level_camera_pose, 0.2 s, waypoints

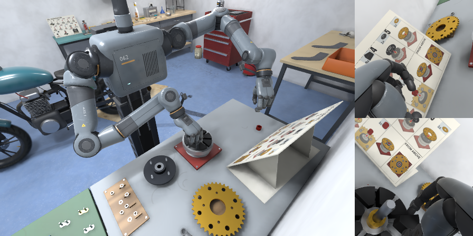R 36 548 476, 2 100 -2, 74 -3 -67, 13, tips 16 25 124, 25 64 125, 6 45 65, -13 42 58. L 338 485 607, -1 100 0, 3 0 100, 21, tips 17 -20 108, 26 -72 109, 6 -44 75, -13 -40 66. Base. Camera 668, -4 66 75, 100 6 0
R509637369502600498574497433013t500500500i500500500m500500500r500500500 L585621402499600500503500600021t500500500i500500500m500500500r500500500 B500500500

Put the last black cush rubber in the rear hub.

R509637369502600498574497433000t501508498i500493498 Li499500500
